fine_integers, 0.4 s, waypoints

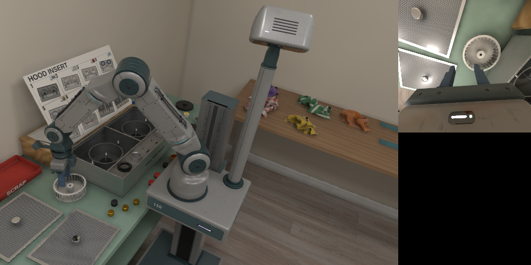R 271 -422 967, 0 1 -100, -90 -44 0, 45. Base. Camera 891 272 1834, -79 -26 -56, -40 90 16
27125,-42187,96722,-26651,16540,24,4496,0,0,0

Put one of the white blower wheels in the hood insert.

24344,-44384,91204,-26105,17401,-61,4496,-1,-1,4
